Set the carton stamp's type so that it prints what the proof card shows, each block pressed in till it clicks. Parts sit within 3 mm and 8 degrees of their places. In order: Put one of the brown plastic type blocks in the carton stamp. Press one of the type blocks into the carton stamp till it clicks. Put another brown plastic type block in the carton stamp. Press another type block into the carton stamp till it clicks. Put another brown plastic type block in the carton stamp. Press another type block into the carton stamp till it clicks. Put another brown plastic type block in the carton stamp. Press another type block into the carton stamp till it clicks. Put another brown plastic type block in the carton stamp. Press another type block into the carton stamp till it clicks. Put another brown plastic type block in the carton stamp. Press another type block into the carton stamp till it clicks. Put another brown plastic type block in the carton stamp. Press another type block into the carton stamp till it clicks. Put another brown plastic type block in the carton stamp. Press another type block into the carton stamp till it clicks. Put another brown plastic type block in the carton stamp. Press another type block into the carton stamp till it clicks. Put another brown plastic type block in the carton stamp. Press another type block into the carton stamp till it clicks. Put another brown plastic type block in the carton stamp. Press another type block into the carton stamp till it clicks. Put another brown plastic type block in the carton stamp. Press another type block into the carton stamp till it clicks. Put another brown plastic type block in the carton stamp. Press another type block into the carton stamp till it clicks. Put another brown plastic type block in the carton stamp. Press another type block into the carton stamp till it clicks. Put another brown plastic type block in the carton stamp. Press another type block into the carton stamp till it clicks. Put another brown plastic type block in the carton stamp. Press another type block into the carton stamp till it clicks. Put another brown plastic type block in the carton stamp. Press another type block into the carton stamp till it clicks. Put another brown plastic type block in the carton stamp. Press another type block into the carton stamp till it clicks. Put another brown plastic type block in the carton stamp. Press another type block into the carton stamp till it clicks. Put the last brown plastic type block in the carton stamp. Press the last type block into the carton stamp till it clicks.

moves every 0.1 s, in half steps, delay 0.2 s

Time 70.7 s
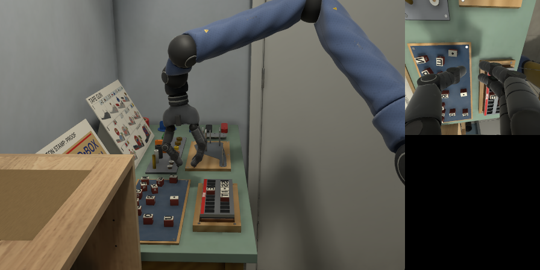C517 R485609538510599498599490488026t500475676i515523678m485524678e585492556

R469532519502504506500
R485526507501504507500
R497514503
R503504500
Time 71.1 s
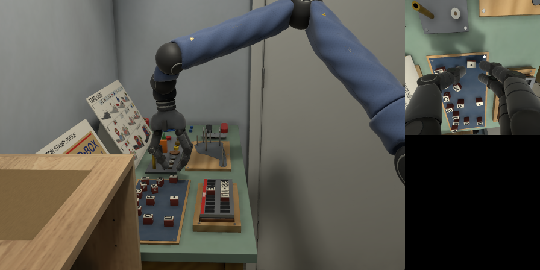C517 R477615543507600499599493484026t500475676i515523678m485524678e580496557

R502502499
hold
hold
hold
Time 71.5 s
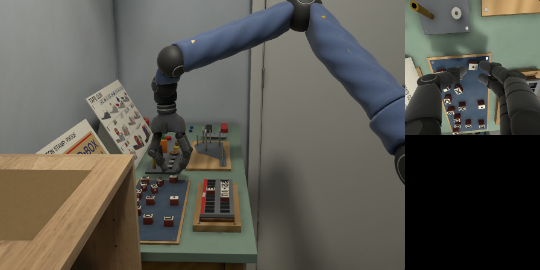C517 R477617543506600499599494484026t500475676i515523678m485524678e580497558

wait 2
R505512496
R506524495
R506528498
R503520500
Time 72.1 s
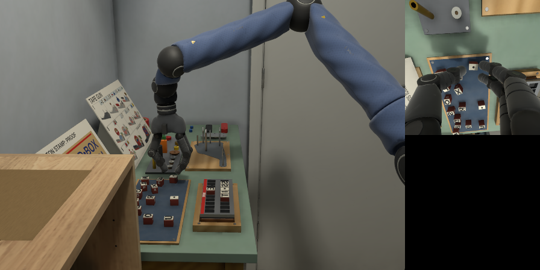C517 R477619543506600499599494484026t500475676i515523678m485524678e580499560

R502510499
R503502497
hold
R503498500
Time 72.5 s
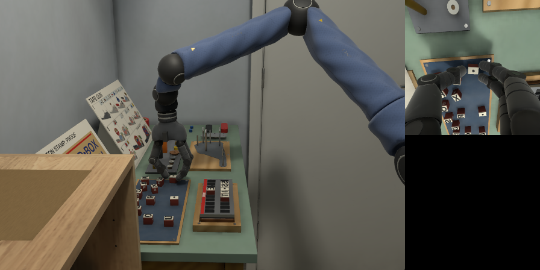C517 R477623543506600499599494484026t500475676i515523678m485524678e579500561

Rt500504500i500497500m500496500
Ri500496500m500495500
Rt500504500i500496500m500495500
Rt500504500i500496500m500496500
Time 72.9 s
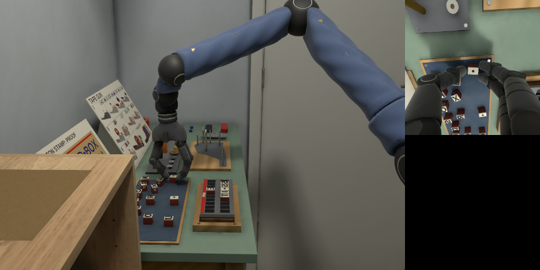C517 R477623543505600499599494484023t500477676i515522678m485522678e579501561

Rt500502499i500499499m500499499
Rt500505498i500497499m500497499
Rt500507497i500495498m500495498
hold
Rt500507498i500494498m500494498
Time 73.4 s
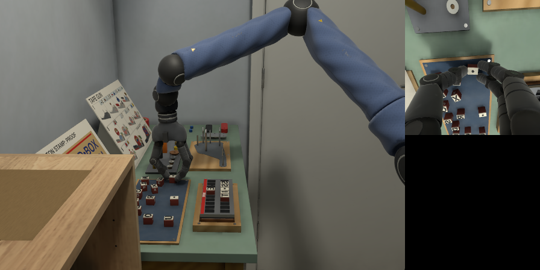C517 R477623543505600499599494484019t500479676i515520678m485520678e579501561

hold
hold
R502482499
R503468497
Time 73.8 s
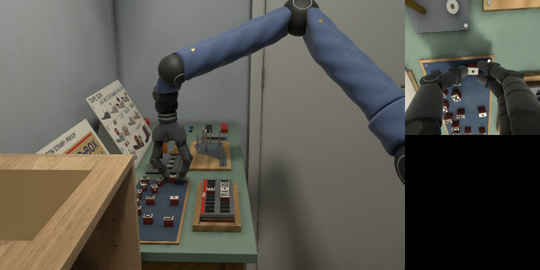C517 R477623543505600499599494484017t500480676i515520678m485519678e579501561

R505448493502500499500
R511436485502498499500
R529434460503496497500
R549446434503496495500
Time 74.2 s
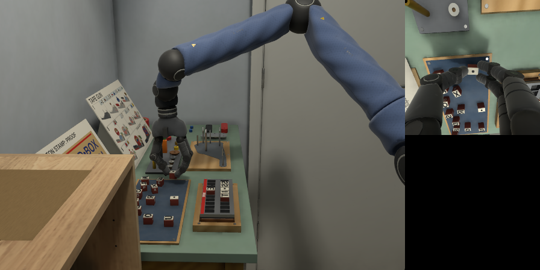C517 R478616542506600500599494484017t500480676i515520678m485519678e581495557

R559466415503494495500
R564486409503494495500
R566496407502494493500
R564498409502496493500
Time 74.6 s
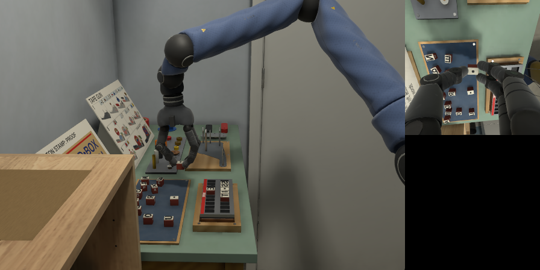C517 R488607528508600502599492488017t500480676i515520678m485519678e586489553

R566498407500496494500
R566496407500494494500
R566496407500494494500
R564498409502496493500
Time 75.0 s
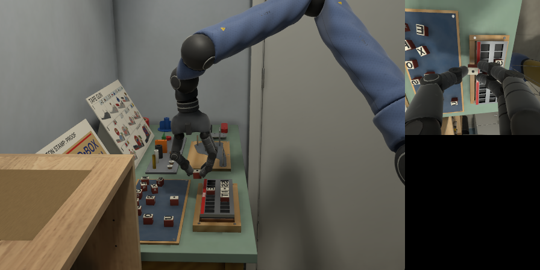C517 R501607509511599505599489491017t500480676i515520678m485519678e588485551

R555502422502496493500e483498486
R542504441502494496500e473520505
R529506463502496496500e472526513
R516508479499498496500e480516504
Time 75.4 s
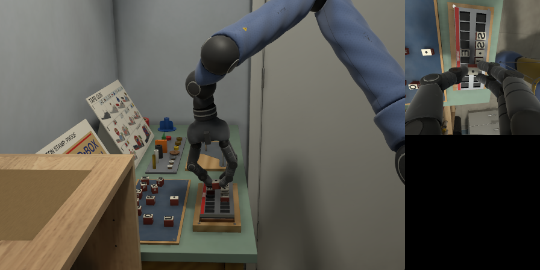C517 R513607492515599509599486495017t500480676i515520678m485519678e585484548

R508506488e486506499
R505502493e492504499
R503500497500500500500e494506502
Re494508502
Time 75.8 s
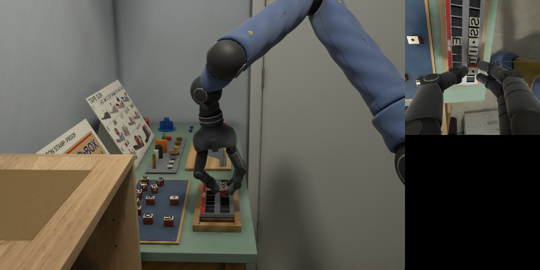C517 R516609488517598509599484496017t500480676i515520678m485519678e583485548

hold
hold
hold
R504504499
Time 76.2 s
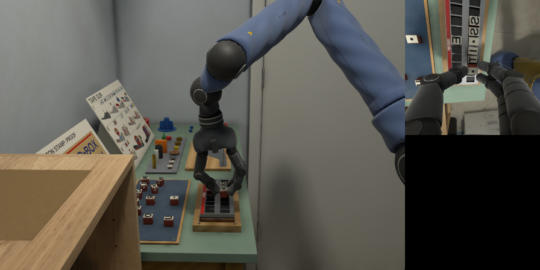C517 R516609487517598509599484496017t500480676i515520678m485519678e583486548

R506510498
R503516497
R502518499
R502516499
R502510499
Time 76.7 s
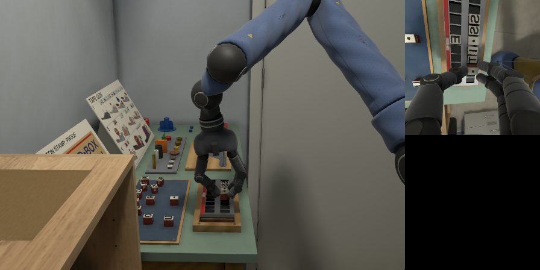C517 R516612487517598509599484496017t500480676i515520678m485519678e581487548

R500504497
R499500496
hold
R502500496
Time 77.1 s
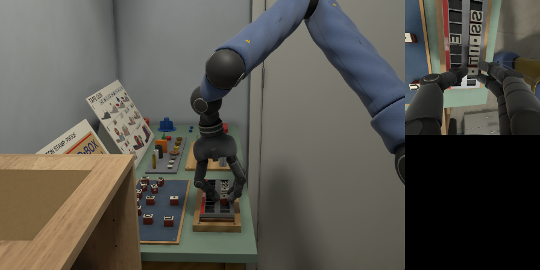C517 R516615487517598509599483496017t500480676i515520678m485519678e580488548

R502500499
hold
hold
Rt500505499i500496499m500496499
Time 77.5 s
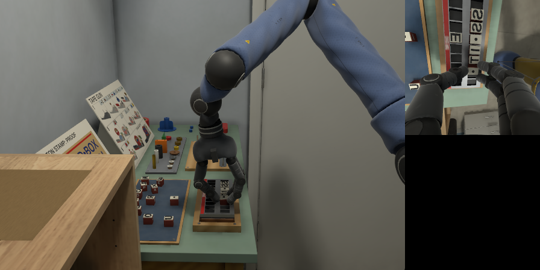C517 R516615487517598509599484496017t500480676i515520678m485519678e579488548

Rt500502500i500499500m500499500
Rt500499500i500501500m500501500
Rt500498500i500502500m500502500
Rt500497500i500502500m500502500
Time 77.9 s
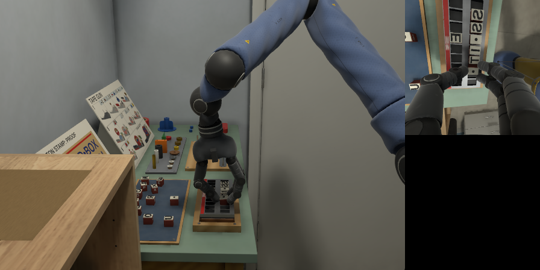C517 R516615487517598509599484496018t500479677i515520678m485520678e579488548

hold
Ri500501500
Ri500501500
R503494497
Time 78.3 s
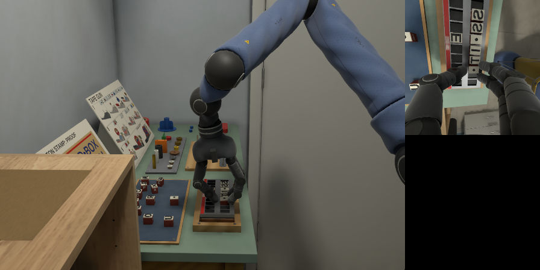C517 R516615487517598509599484496023t500477677i515523678m485522678e579488548

R504484499497500500500m500501500
R508472501493500498500t500499500
R521470503490502498500
R532478504489502496500
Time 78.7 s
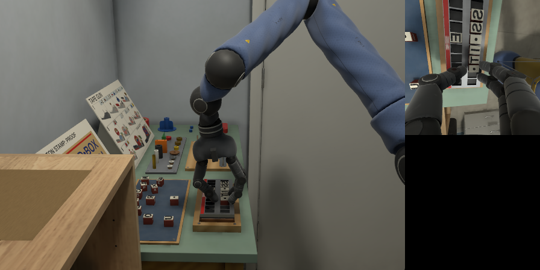C517 R516613487517598508599483496024t500476677i515523678m485523678e582488550

R534492503490500498500
R527504501
R516510500497500500500
R504510499499500498500
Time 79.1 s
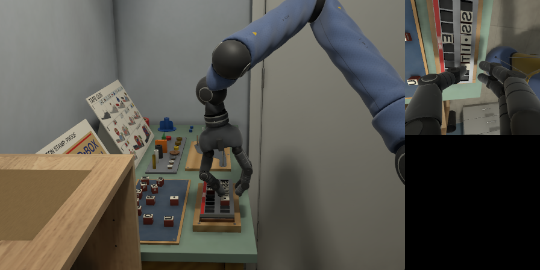C517 R522611487518598500598482497025t500475677i515523678m485523678e587492558

R500512500t500499500
R500514500
hold
Rt500495502
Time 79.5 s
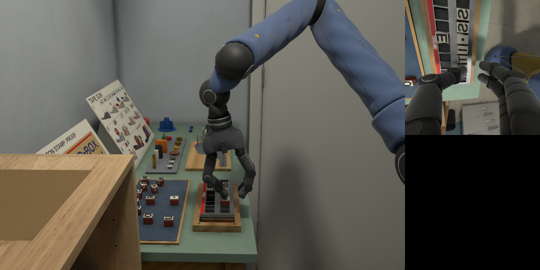C517 R522612488518598500598482497022t500478675i515523678m485523678e587493559

R504508499t500494503
Rt500493503
hold
R504506499t500492503
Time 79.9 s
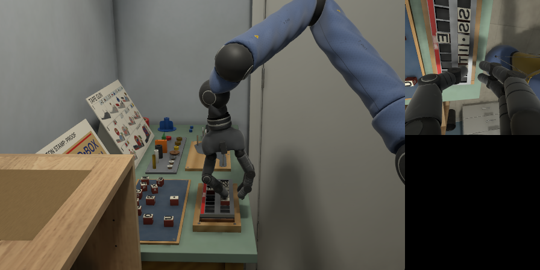C517 R522612488518598500598482497022t500478675i515523678m485523678e587493559

R503494500t500492504
R497480500500500500500t500491504
R470474499500500503500
R442474500501500504500t500500499
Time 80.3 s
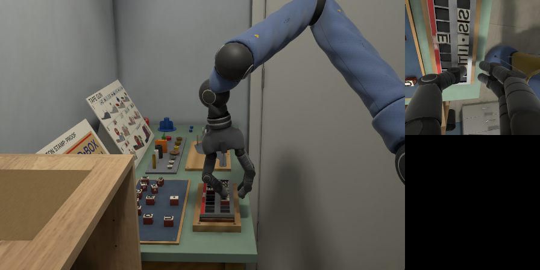C517 R521611488518598499598482497029t500472678i515523678m485523678e588493559

R421484499501498504500t500504498
R409494501t500505498
R408498502500500506500
R405496502501500507500
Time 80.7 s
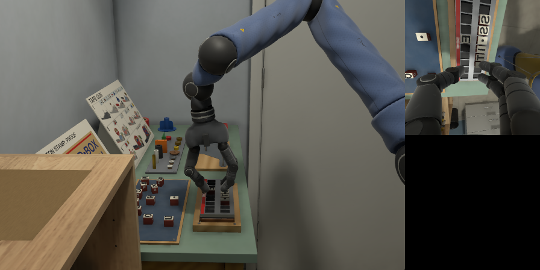C517 R505608488516599500599484498027t500473677i515523678m485523678e581489550

R408496502501500507500
R406496501501498507500
R406496501501498507500e440524472
R406496501501500507500e436536481
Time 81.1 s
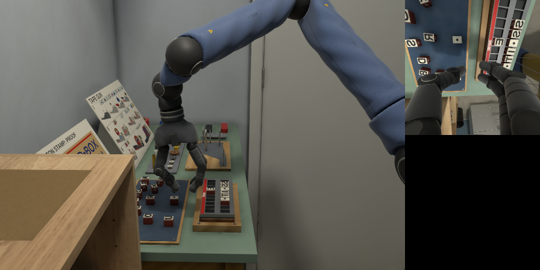C517 R485608489513599500599487499026t500475677i515523678m485523678e570488540

R408504502501500507500e440532475
R410510503501498507500e443522464
R429522500501498507500e453522472
R449532499501500507500
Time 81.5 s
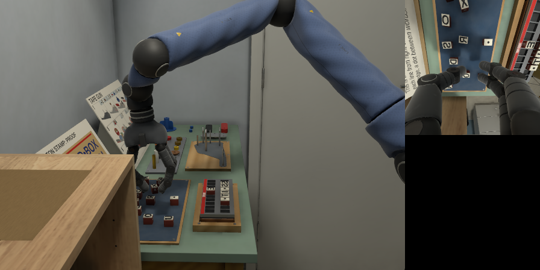C517 R465609489510600500600490499026t500475677i515523678m485523678e557493533

R474528501501500507500
R492520499500500506500
R500508500
R502504499
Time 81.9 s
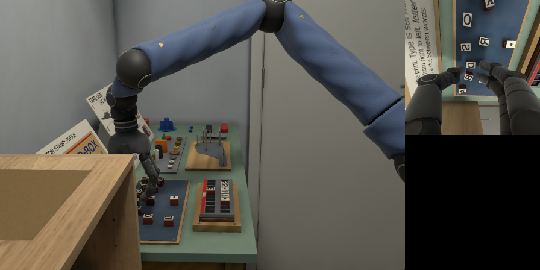C517 R457616489507600500600493500026t500475677i515523678m485523678e552497532

hold
hold
hold
hold
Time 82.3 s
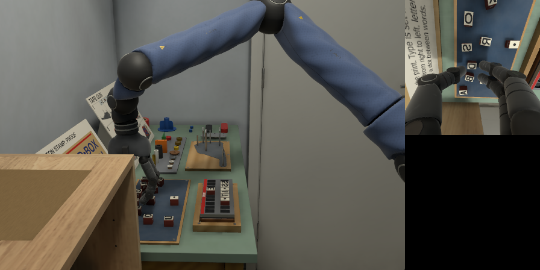C517 R457617489506600500600494500026t500475677i515523678m485523678e552498532

hold
R500512500
R498528501
R498530501
R503520500
R504508499
